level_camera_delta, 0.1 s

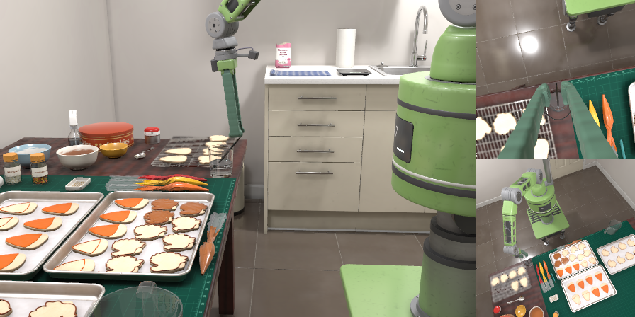R -9 363 1550, 12 99 -2, -13 0 -99, 24. Camera 517, 0 28 96, 100 1 0

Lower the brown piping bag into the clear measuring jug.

R500500500
